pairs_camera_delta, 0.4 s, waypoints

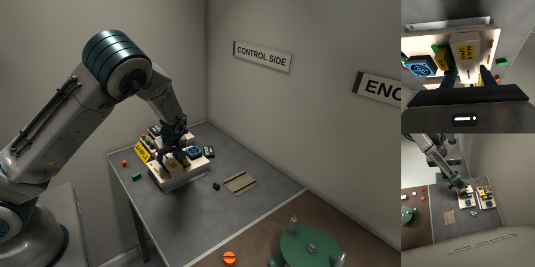R -127 95 949, -18 62 76, -83 32 -46, 56. Camera 670, -2 -85 -53

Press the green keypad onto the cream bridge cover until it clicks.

position x=+1 y=-9 z=-4 rotation rx=-0.8 ry=+0.0 rz=+0.2
